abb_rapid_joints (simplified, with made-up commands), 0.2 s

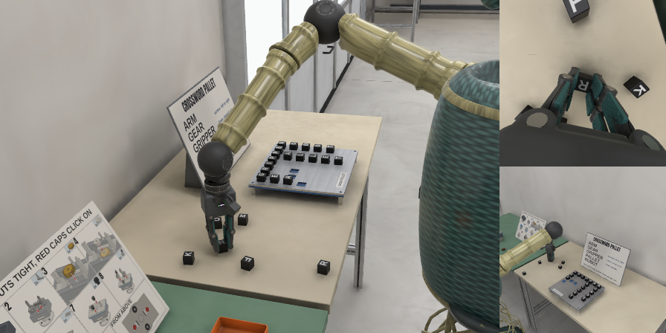R joints 113 6 54 99 -69 -55 -61, 664 148 32, 0 1 -100, 64 77 1, 24. Torso joints 633. Base. Camera -72 1139 833, 49 -76 -43, -85 -52 -4
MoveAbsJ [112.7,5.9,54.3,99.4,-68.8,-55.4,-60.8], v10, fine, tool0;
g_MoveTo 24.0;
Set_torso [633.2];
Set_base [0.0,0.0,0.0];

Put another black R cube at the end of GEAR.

MoveAbsJ [114.1,6.5,55.0,99.9,-67.6,-56.4,-61.7], v100, fine, tool0;
g_MoveTo 0.0;
Set_base [0.0,0.1,0.0];
